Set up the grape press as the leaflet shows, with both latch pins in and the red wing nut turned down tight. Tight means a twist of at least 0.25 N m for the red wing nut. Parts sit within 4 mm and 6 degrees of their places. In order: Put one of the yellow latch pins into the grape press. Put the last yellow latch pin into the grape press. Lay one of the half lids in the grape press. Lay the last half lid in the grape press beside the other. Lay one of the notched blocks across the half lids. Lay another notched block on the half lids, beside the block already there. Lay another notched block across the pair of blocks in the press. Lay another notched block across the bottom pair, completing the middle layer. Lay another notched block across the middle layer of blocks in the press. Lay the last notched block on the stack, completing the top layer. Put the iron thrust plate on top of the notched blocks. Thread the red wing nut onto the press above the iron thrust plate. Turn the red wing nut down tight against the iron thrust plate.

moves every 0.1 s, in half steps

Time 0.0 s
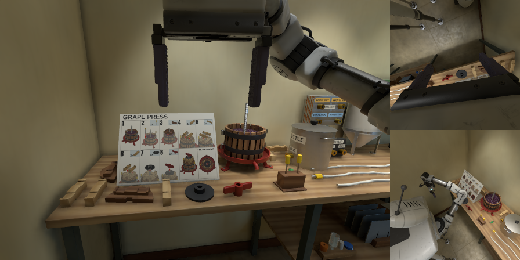C514 R504501311500600500400500499110e562477370

hold
R500494500
R500480500e500482500
R500464500e500464500
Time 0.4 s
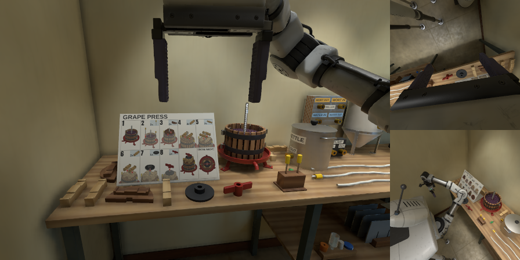C514 R504498311501600500400500499110e562476370

R500452500e500452500
R500456500e500454500
R500464500e499462502
R500482500e499478502
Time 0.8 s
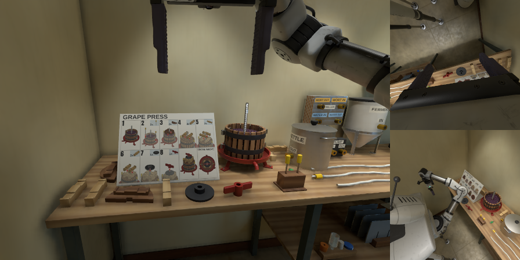C514 R504490311500600500400500499110e562467370

hold
hold
hold
hold
R514508513500508500460
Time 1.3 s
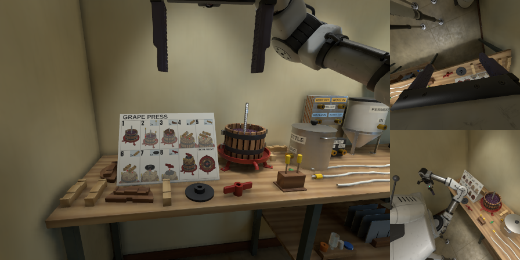C514 R504490311500600500400500499110e562466370

R531518529500518500460
R553532553500530500460
R568540568500540500500
R580548580500548500500e629520541
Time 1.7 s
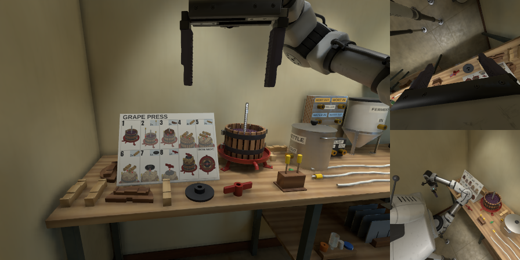C514 R514495320500600500402500517099e575469376

R585550584500552500460e650506526
R586552585500552500460e654510515
R586550585500552500466
R586552585501550498500e643526495
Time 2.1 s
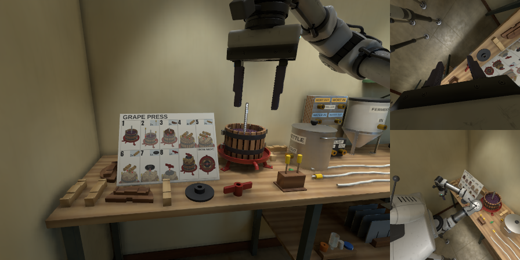C514 R531506337499600500414500551049e605473381

R586552587501552498500e648510475
R586552587501552498500e641514465
R586550585500552500500
R586550585500550500500e620530453
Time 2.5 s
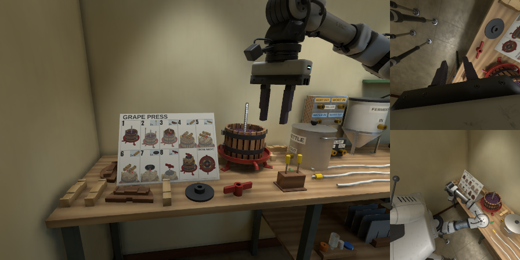C514 R546515352500600500434500575037e634478375

R586552585500550500500e614508437
R586550585500552500500e602506434
R586550585501552498500
R586550587501552498500
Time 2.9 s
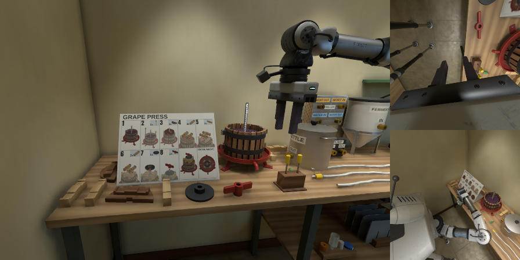C514 R566526371500600499469501595037e655481363

R586552587503552499500
R586552587502552501500
R586550585502550501500
R586550587500550500500
